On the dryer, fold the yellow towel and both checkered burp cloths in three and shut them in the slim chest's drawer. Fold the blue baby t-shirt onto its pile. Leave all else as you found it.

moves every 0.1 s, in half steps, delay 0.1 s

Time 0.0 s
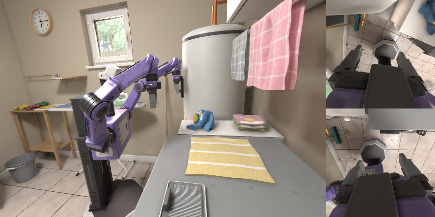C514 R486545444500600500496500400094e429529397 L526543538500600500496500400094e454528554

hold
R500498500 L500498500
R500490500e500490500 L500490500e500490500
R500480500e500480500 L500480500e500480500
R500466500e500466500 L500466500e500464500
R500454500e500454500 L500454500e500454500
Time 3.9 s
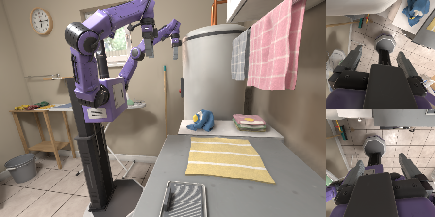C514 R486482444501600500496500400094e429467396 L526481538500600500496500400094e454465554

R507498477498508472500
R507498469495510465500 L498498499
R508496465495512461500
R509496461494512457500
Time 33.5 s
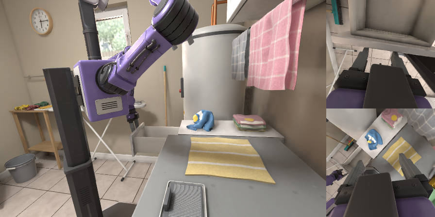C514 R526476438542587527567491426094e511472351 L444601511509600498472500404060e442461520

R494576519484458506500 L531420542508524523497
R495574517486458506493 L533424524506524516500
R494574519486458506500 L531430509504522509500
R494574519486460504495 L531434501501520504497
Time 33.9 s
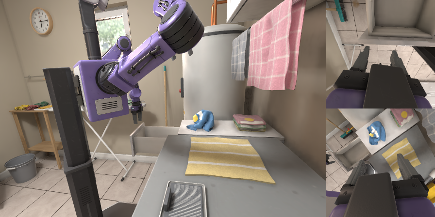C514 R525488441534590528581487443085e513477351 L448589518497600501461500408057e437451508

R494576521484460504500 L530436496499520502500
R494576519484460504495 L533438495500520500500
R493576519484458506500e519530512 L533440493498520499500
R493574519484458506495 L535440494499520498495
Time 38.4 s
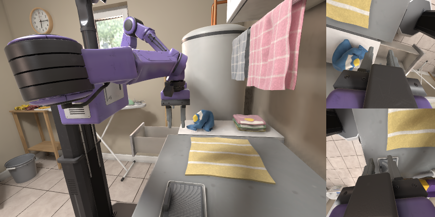C514 R507549372500600501599500485036e455497306 L518549439500600501401500515037e466439474

L499500504 B500500473
B500500486
R501500504
R501500504 L501500504
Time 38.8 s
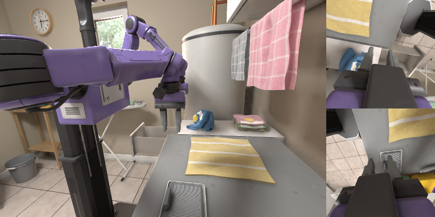C514 R504549367500600500598500480036e449497304 L518549433500600501402500520037e468439472

hold
hold
hold
hold
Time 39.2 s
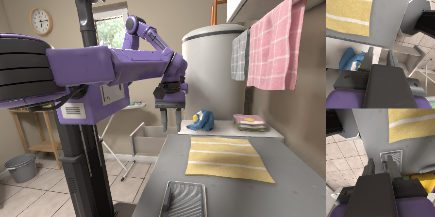C514 R505549368500600500598500480036e449497305 L518549434500600500402500520037e468439472

R500506500 L500506500
R500520500e500518500 L500520500e500518500
R500538500e500538500 L500538500e501538498
R500556500e500554500 L500556500e500554500
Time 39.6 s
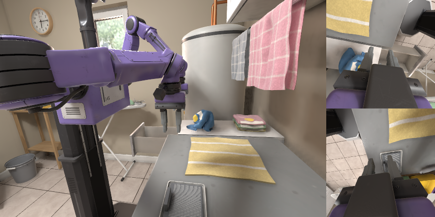C514 R505551368500600500598500480036e450499305 L518551434500600500402500520037e468441472

R500562500e500562500 L500562500e500562500
R500558500e500562500 L500558500e498562501
R500544500e500548500 L500544500e497548503
hold
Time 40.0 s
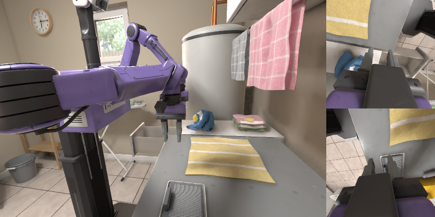C514 R505561368500600500598500480036e450508305 L518561434500600500402500520037e468450472

hold
hold
hold
R515516506 L513516491
R532532513500502500500 L530532482500502500500
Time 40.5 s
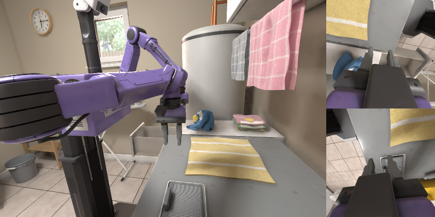C514 R505562368500600500598500480036e450509305 L518561434500600500402500520037e468452472

R554554522 L551554469
R571570527500504500500 L569572457500504500500
R577580529e561542541 L574582455
R573582527500504500500e559544542 L571582456498504499500
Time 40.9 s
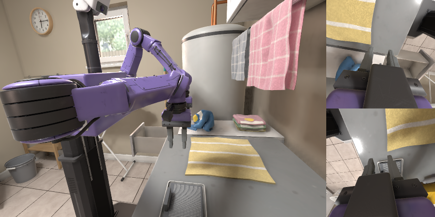C514 R512569371499600500598501479036e457513309 L525569429499600501402499521037e478459466

R562578524e547546539 L559578461499504498500e550550473
R549574518499504498500 L547572468499504498500e550564464
R536566513 L534566477
R527562508 L526562483
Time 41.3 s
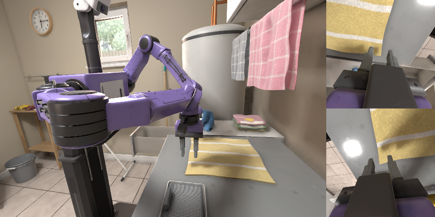C514 R521581374499600500597501477036e464519315 L534581424499600500403499523037e487469460

R519556506501502498500 L518556487
R513550504 L513550491
R508540502 L507540496
R504530501 L505530497
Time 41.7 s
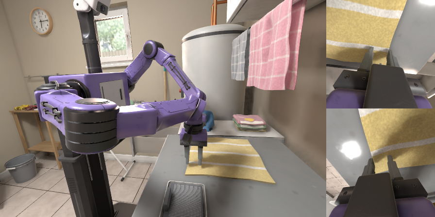C514 R525589375500600500597500476036e466523317 L537589422500600500403500523037e491475457

hold
R500510500 L500510500500500500497
hold
hold
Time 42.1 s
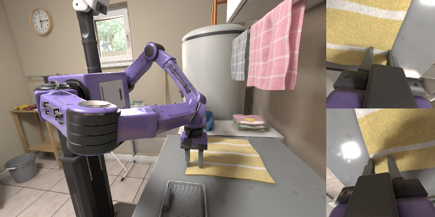C514 R525591375501600500597499476036e466523317 L537591422500600500403500523035e491476457

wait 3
R500510500499500502494 L501508498500500500495
hold
R500508500
L500508500
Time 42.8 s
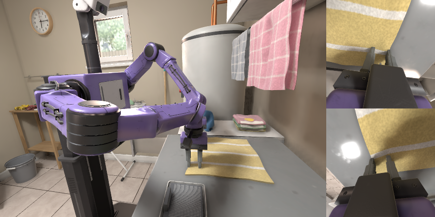C514 R525591375501600500597499476030e466523317 L537591422501600500403501523030e491476457

R500508500501500502494 L500508500499500502495
L500506500
hold
hold
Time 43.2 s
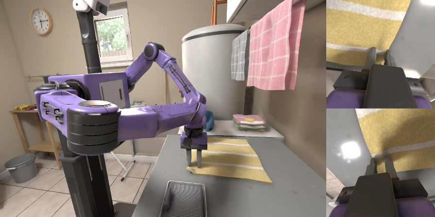C514 R525591375500600500597500476025e466523317 L537591421500600500403500523026e491476457

R501508498500500500495 L500506500500500500494
hold
hold
hold
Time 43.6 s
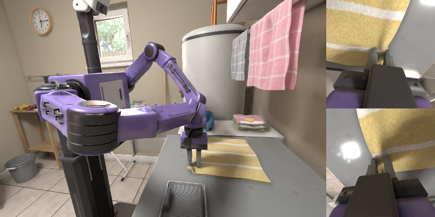C514 R525591375501600500597499477021e466523317 L537591421501600500403501523020e491475457

hold
R501508498499500502493 L500508500501500502494
hold
hold
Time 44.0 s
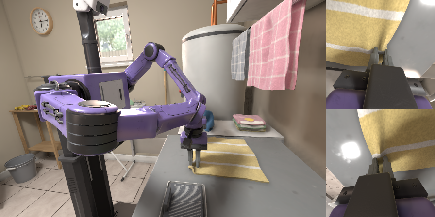C514 R525591375501600500597499477015e466523317 L537591421500600500403500523015e491476457

hold
R501508498499500502495 L502508501500500500495
hold
hold
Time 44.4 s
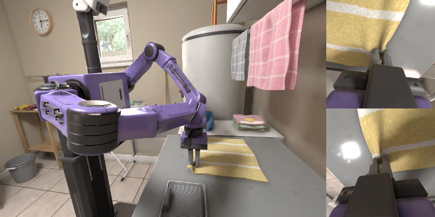C514 R525591375501600500597499477012e466523317 L537591421501600500403501523012e491476457

hold
R501508498499500502495 L501508502499500502495
hold
hold
hold
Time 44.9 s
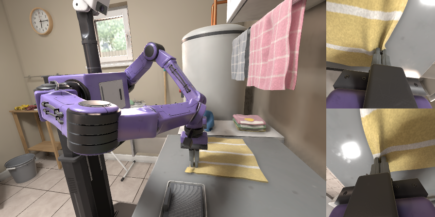C514 R525591375500600500597500477006e466523317 L537591421500600499403500523005e492476457

L499510502502500501500
hold
hold
hold
